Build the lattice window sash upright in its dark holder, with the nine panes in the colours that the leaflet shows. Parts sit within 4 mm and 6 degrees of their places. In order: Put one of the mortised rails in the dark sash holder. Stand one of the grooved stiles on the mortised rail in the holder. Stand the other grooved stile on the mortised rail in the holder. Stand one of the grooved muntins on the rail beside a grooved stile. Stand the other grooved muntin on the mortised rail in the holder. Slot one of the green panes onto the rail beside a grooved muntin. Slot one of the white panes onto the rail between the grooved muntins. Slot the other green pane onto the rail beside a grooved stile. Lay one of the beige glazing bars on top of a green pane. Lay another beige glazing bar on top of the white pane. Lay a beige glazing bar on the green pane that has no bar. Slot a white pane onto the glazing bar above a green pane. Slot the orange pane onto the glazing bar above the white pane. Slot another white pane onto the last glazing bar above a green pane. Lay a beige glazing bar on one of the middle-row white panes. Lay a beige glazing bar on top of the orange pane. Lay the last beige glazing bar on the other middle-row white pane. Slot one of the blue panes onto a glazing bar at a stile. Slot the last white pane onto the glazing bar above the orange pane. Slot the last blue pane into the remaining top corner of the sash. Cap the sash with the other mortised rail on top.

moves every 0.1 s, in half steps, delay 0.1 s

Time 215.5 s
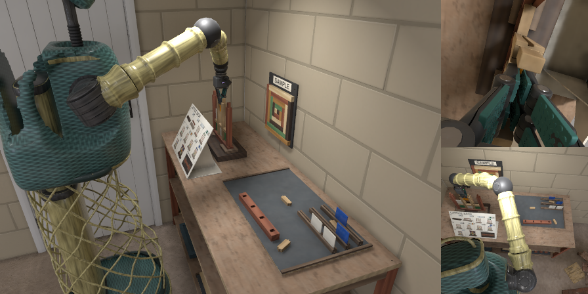C527 R498648688500600500405500467003e485539579

R498558499e504530511
R499546502e503524510
R500530500e504518505
R498514499
hold
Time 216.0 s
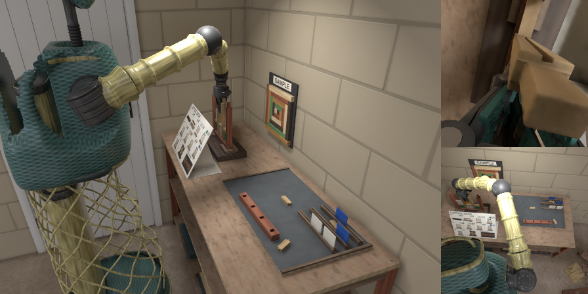C527 R497659688500600500405500468003e486545582

R500498500
hold
R500500500500500500520
hold
R500498500
hold
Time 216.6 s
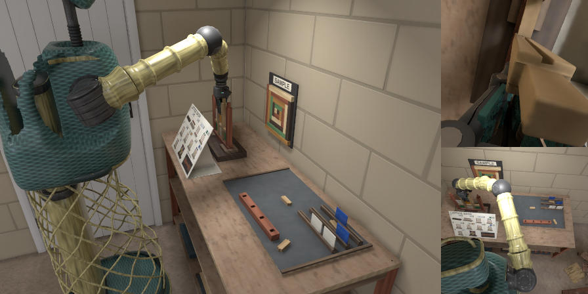C527 R497659688500600500405500467026e486545582

hold
hold
R500476500
R500448500
R498418499e495456481
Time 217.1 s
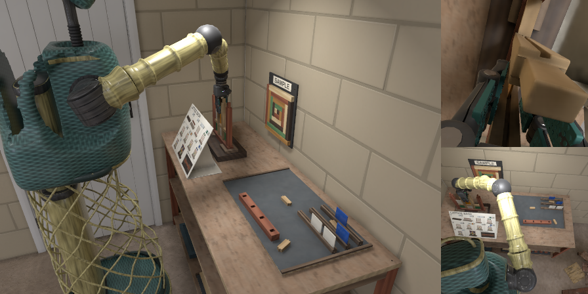C527 R498653688500600500405500467026e485541581

R498402496e494450475
R505402491e494448472
R509412479e499452466
R517432458e508454451
R529454436e518460438
